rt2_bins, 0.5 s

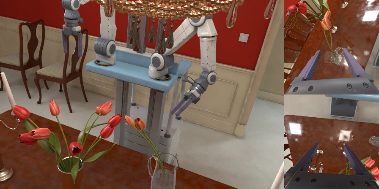R 551 -215 577, 0 0 -100, 0 100 0, 80. L 532 364 394, 66 -40 -64, -74 -49 -46, 70. Camera 1561 586 1000, -83 -32 -45, -40 91 9

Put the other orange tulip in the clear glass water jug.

1 128 128 128 128 128 128 0 128 128 128 128 128 128 32
